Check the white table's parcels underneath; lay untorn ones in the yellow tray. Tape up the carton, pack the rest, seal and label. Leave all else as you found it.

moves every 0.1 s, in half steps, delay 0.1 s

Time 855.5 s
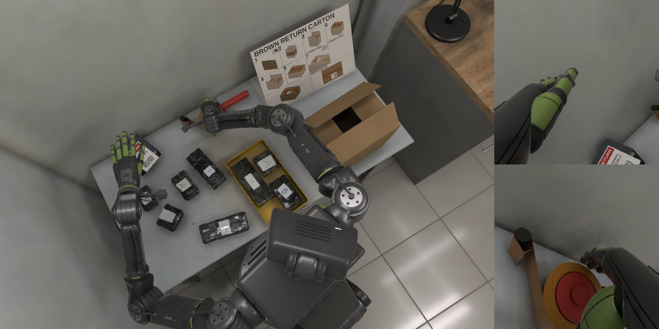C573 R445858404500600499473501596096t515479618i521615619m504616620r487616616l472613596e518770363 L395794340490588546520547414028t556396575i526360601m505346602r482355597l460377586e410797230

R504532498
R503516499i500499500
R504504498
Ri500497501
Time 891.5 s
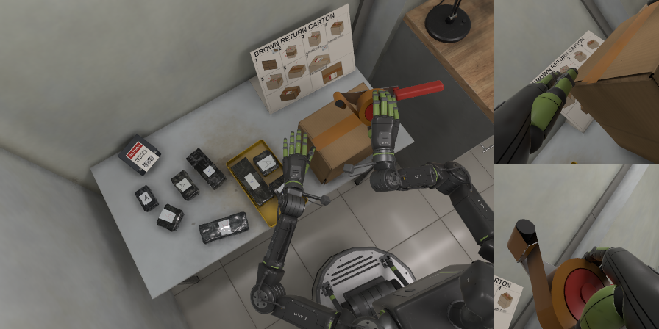C573 R583774370503553585501415553096t514495624i521611619m504612622r487609621l472607600e649805324 L529821347506588547490547412030t556396575i526357597m504347602r482355597l460378586e500812234

hold
hold
R502494497 L502494497
R504486498e500488500 L502486497e499486502
R504470498e500472500 L503470499e501470503
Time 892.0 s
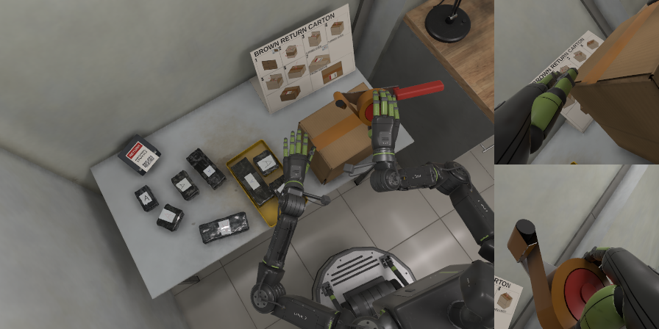C573 R583774370503553585501415553096t514495624i521611619m504612622r487609621l472607600e649805324 L529820347506588547490547412030t556396575i526357597m504347602r482355597l460378586e501812234

R504454498e500458500 L503456499e502458504
R502446497e497452501 L503448499e500454504
R502446497t499528501m501488501r501492502e496452502 L504446498e500456504
R504454498e497458501 L502454497e501460503
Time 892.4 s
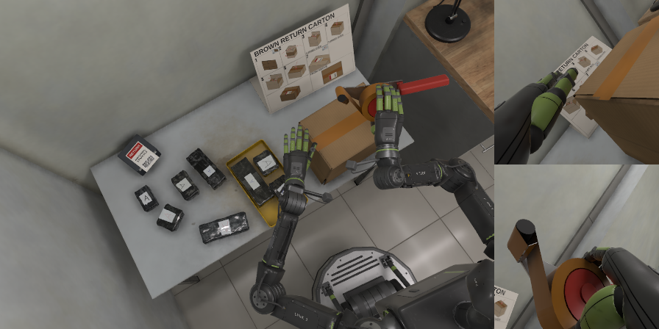C573 R583764370502553585501415553096t514495624i521611619m504612622r487609621l472607600e649797324 L530811347506588547490547412030t556396575i526357597m504347602r482355597l460378586e500804235

R504456498e498460499 L501458498e501460503
R502456497e500460500 L503460499e501460503
R502460497e500462500 L503462499e502462501
R504474498e504470498 L504474498e503470499
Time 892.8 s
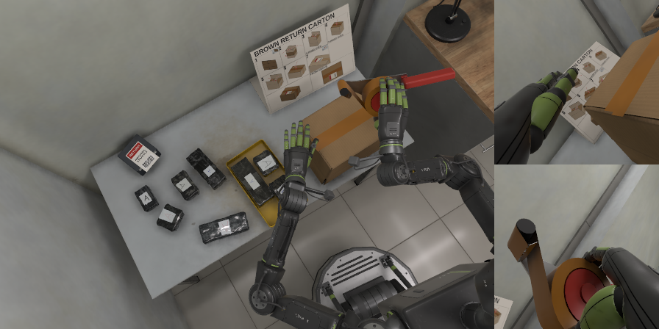C573 R583755370502553585501415553096t515496624i521611619m504612622r487609620l472607600e648788324 L529802347506588547490547412030t556396575i526357597m504347602r482355597l460378586e500795235

hold
hold
hold
hold
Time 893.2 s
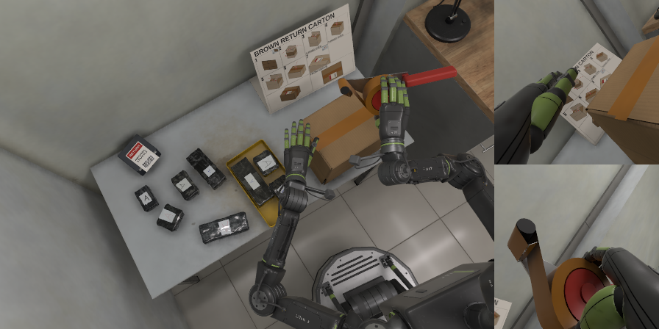C573 R583753370503553585501415553096t515496624i521611619m504612622r487609620l472607600e649785323 L530800347506588547490547412030t556396575i526357597m504347602r482355597l460378586e500791234

hold
L501496498 B501501501
B505505503
B512510507
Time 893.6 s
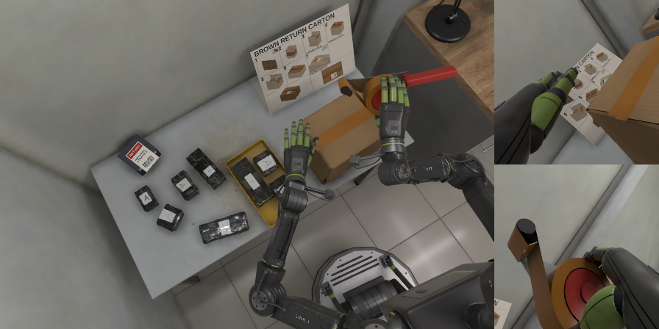C573 R583753370502553585501415553096t515496624i521611619m504612622r487609620l472607600e649785324 L529800347506588547490547412030t556396575i526357597m504347602r482355597l460378586e500791234

B520517512
Ri499495502 L495502501500500500500 B527523516
B532529519
B537533523
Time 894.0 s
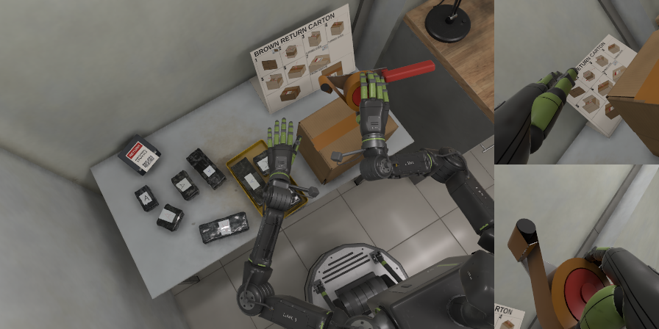C573 R566753374499553585499415553096t515496624i521612619m504612622r487609620l472607600e636785329 L513800349503588547493547412030t556396575i526357597m504347602r482355597l460378586e491791235

B542537526
B546541528
B548544529
B550545530
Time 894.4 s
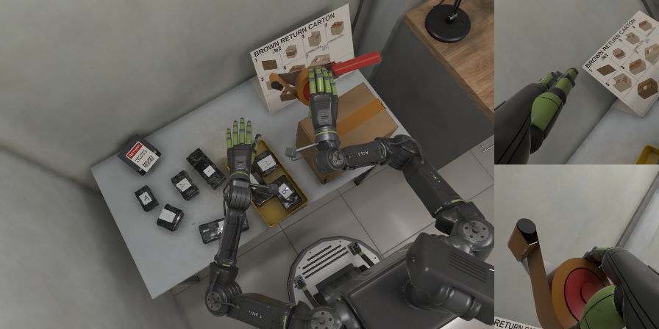C573 R530753379492553584495415553096t515496624i520612619m504612622r487609620l472607600e605785340 L480800350499588547500547412030t556396575i526357597m504347602r482355597l460378586e468791235

B550545531
B550545531
B549544530
B547542528
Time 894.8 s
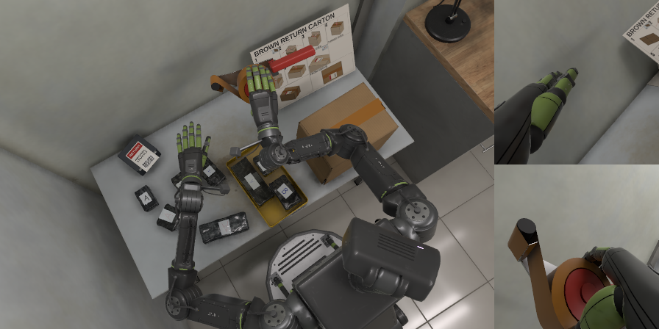C573 R488753382484553583490415552096t515496624i520612619m504612622r487609620l472607600e567785349 L440800348495588547509547412030t556396575i526357597m504347602r482355597l460378586e440791232

B543539526
B539535524
B534531521
Rt497528502r502492502 B528525517
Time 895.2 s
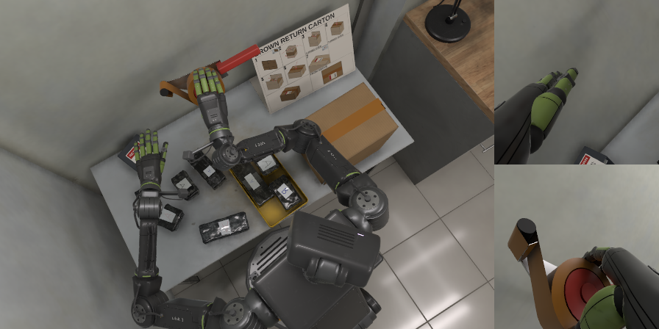C573 R452753381478553582485415551096t515496624i520612619m504612622r487609620l472607600e533785355 L408800343492588546516547413030t556396575i526357597m504347602r482355597l460378586e416791227

B522519513
B515513510
B508507505
hold
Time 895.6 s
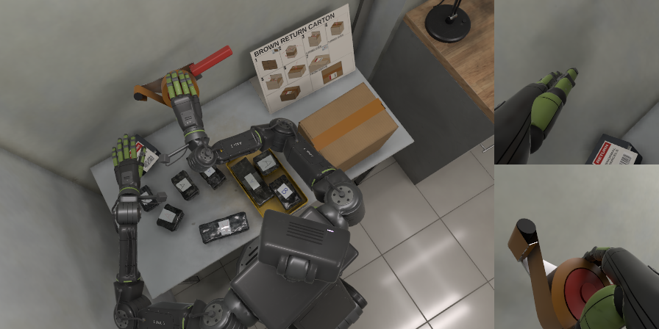C573 R436753379475553581484415551096t515496625i521612619m504612622r487609620l472607600e515785357 L393800340490588546519547414030t556396575i526357597m504347602r482355597l460378586e403791224

hold
hold
hold
hold
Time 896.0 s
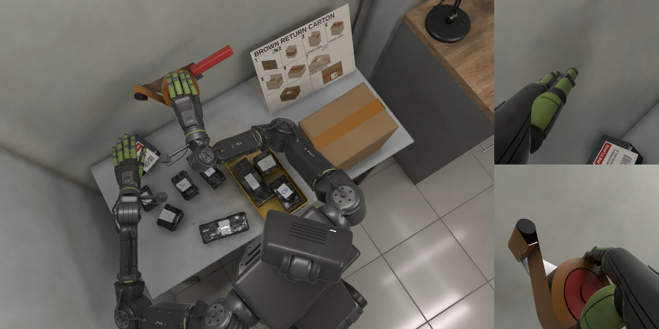C573 R437753379475553581484415551096t515496625i521612619m504612622r487609620l472607600e514785357 L394800340490588546518547414030t556396575i526357597m504347602r482355597l460378586e403791224

hold
hold
hold
hold
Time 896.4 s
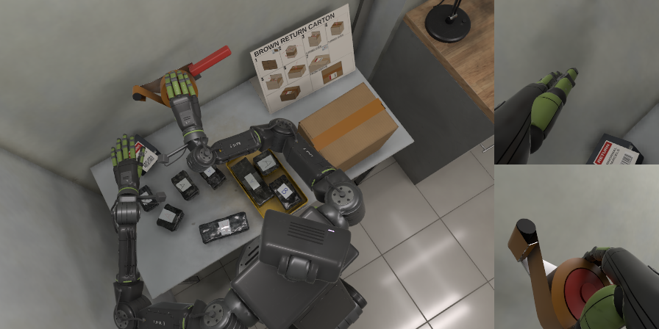C573 R436753379475553581484415551096t515496625i521612619m504612622r487609620l472607600e514785357 L393800340490588546519547414030t556396575i526357597m504347602r482355597l460378586e403791224

hold
R501516505496498495500
R499540513489498491500
R498568522483496485500
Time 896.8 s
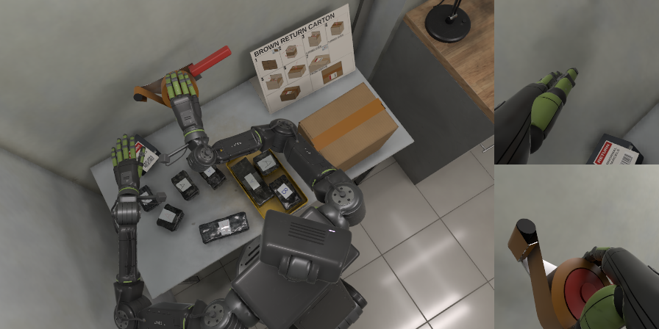C573 R436756380475556579481417553096t515496625i521612619m504612622r487610620l472607600e514785357 L393800340490588546519547414030t556396575i526357597m504347602r482355597l460378586e403791224

R499588530478496482500e522528499
R501600533473496482500e524528498
R506604534471496483500e524530495
R509606531468498483500e524530495
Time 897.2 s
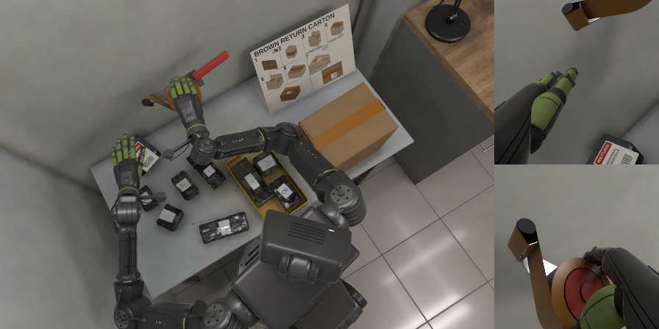C573 R436777386482572567470431566096t515496625i521612619m504612622r487610620l472607600e519791356 L393800340490588546519547414030t556396575i526357597m504347602r482355597l460378586e403791224

R512606530467498485500e522528494
R516606528468500488500e521528492
R521606527468502488500e521526492
R523606523467504490500e518524492
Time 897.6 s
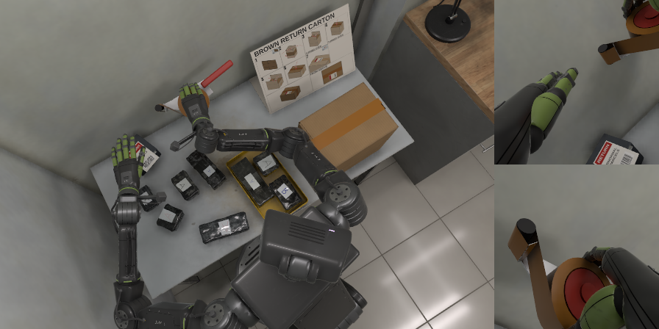C573 R439803392491588546463454581096t515496625i521612619m504612622r487610620l472607600e524798355 L393800340490588546519547414030t556396575i526357597m504347602r482355597l460378586e403791224

R527606521465506493500e517522491
R531606518465508496500e516522489
R532606517465510496500e514522488
R532604517468512495500e508520486
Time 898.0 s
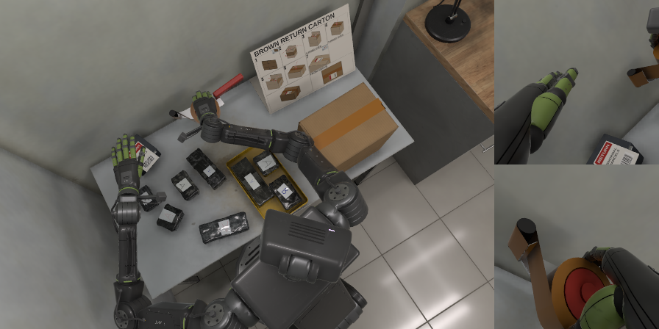C573 R445828396497598521465480592096t515497625i521612619m504613622r487610620l472607600e529803353 L393800340490588546519547414030t556396575i526357597m504347602r482355597l460378586e403791224

R529598517472512497500e504516489
R519584518479508499500e499510490
R508570518488504500500t497527501r501490503e489504491
R499556518e482500492
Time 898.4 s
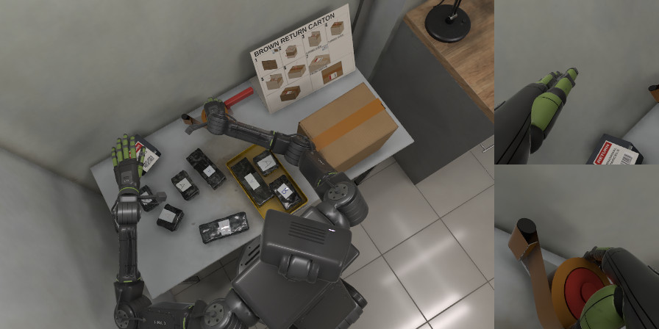C573 R450850400500600501472499596096t515497625i521612619m504613622r487610620l472607600e530807350 L393800340490588546519547414030t556396575i526357597m504347602r482355597l460378586e403791224

R494546515e479498492
R495534509
R498524503
R503516499
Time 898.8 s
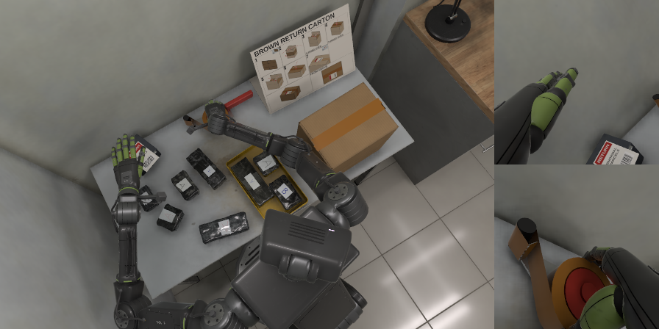C573 R448860403500600500472500596096t515497625i521613619m504613622r487610620l472607600e527807348 L393800340490588546519547414030t556396575i526357597m504347602r482355597l460378586e403791224

R503508499
R501502498
R501496498
R501496498500502500500
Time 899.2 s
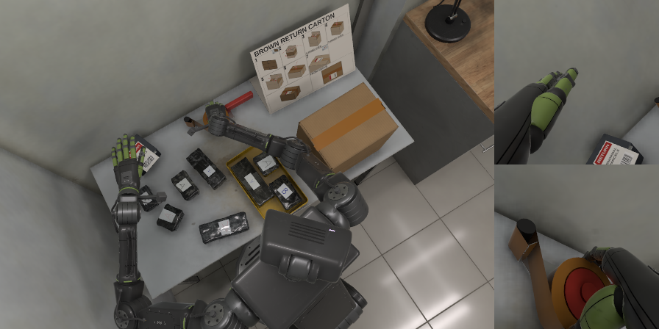C573 R449863403500600500472500596096t515497625i521613619m504613622r487610620l472607600e526808348 L393800340490588546519547414030t556396575i526357597m504347602r482355597l460378586e403791224

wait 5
R502496497
hold
hold
hold
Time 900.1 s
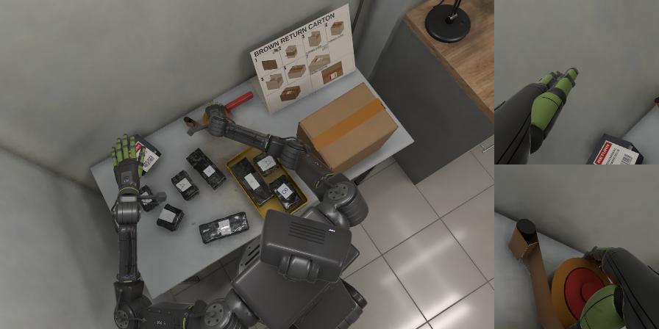C573 R448863402500600500473500596096t515497625i521613619m504613622r487610620l472607600e526808347 L393800340490588546519547414030t556396575i526357597m504347602r482355597l460378586e403791224

R503498499t498513501i500497501m501493501r501495502
Rt501500500i500500501m500500501r500500501l500501500
Rt500498500i500502498m500502498r500502499l500502498
Rt500497500i500504497m500504497r500503497l500504497
Rt500491498i500508494m500507495r500506495l500506495
Rt500483493m500506496r501504497l500504497
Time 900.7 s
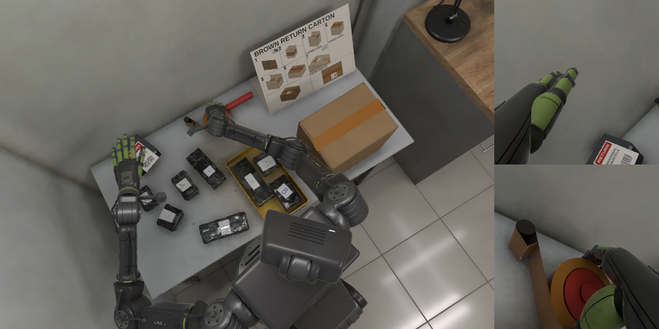C573 R448863402500600500473500596096t515492624i521616617m504616620r487613618l472610598e526808347 L393800340490588546519547414030t556396575i526357597m504347602r482355597l460378586e403791224

Rt500483491i500502499m501500500r501501499l500501499
Rt500492495i500497503m500494503
Rt500501500i500493506r500499501l500499501
Rt503503502i500494505r500499501
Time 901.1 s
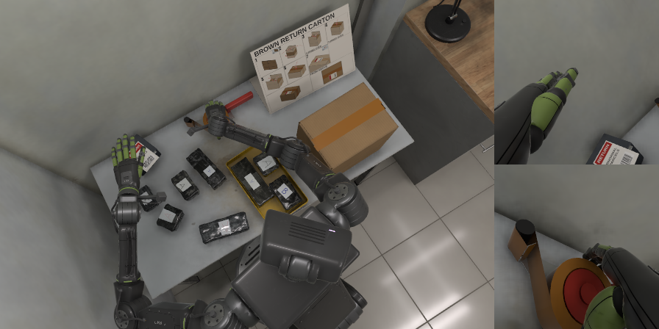C573 R448863402500600500473500596096t515477617i521619615m504616619r488616616l472612596e526808347 L393800340490588546519547414030t556396575i526357597m504347602r482355597l460378586e403791224

R501492498m500499501
R501484498t502501500
R504470498t498501500i500498501
R505454496i500499500
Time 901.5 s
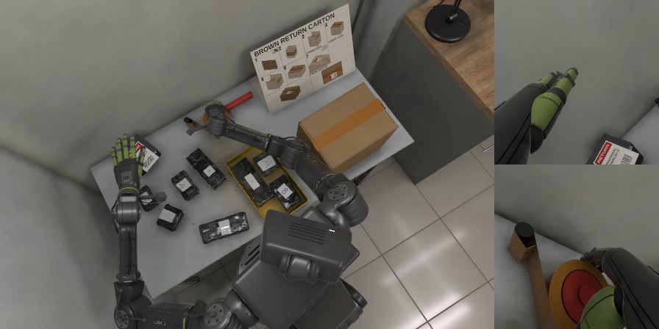C573 R448861402500600500473500596096t518480619i521614619m504615621r488615617l472612597e526808348 L393800340490588546519547414030t556396575i526357597m504347602r482355597l460378586e403791224

R507440492
R511432486
R512436479
R511450481
